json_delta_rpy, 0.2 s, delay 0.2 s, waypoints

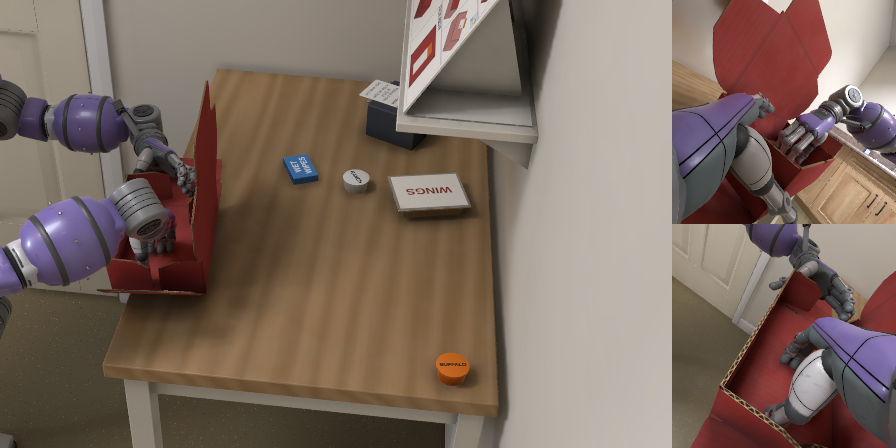R 513 -58 799, 0 0 -100, -6 100 0, 58, tips 15 10 124, 21 83 125, 4 84 125, -13 85 122. L 468 82 840, -21 -96 -20, -91 26 -31, 96, tips 0 8 122, 21 -129 107, 4 -131 108, -9 -131 104. Base. Camera 897 -1270 1892, -5 78 -63, 99 9 4

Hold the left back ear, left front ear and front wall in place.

{"right": {"position": {"x": 2.5, "y": 4.4, "z": 34.6}, "rotation": {"roll": -0.3, "pitch": 0.0, "yaw": 0.2}, "grip": 0.66, "thumb": {"thumb_x": 0.4, "thumb_y": -3.0, "thumb_z": 0.0}, "index": {"index_x": -0.2, "index_y": 3.3, "index_z": 0.0}, "middle": {"middle_x": 0.0, "middle_y": 2.1, "middle_z": 0.0}, "ring": {"ring_x": 0.0, "ring_y": 2.1, "ring_z": 0.0}}, "left": {"position": {"x": 3.4, "y": 1.2, "z": -8.5}, "rotation": {"roll": 0.4, "pitch": 3.3, "yaw": 2.1}, "thumb": {"thumb_x": -0.1, "thumb_y": -3.7, "thumb_z": 1.0}, "index": {"index_x": 0.0, "index_y": 0.7, "index_z": 0.6}, "middle": {"middle_x": -0.6, "middle_y": 0.0, "middle_z": 0.1}, "ring": {"ring_x": -24.9, "ring_y": 3.2, "ring_z": -0.1}}, "base": {"forward": -0.2, "left": -0.5, "turn_left": 0.0}}
